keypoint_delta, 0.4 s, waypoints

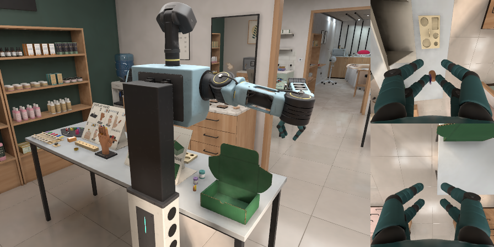R 462 401 1069, 0 100 0, -81 0 59, 31, tips 19 -24 131, 19 24 131, -19 24 131, -19 -24 131. L 5 394 1468, 8 99 8, 59 -11 80, 32, tips 19 24 131, 19 -24 131, -19 -12 133, -19 14 134. Base. Camera 1515, 0 30 95, 100 1 0

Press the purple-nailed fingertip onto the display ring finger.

R501500500503501497496501502t500500500i500500499m500500499r500500499 L501500500t500500500i500499500m500511496r500489496 B489525500
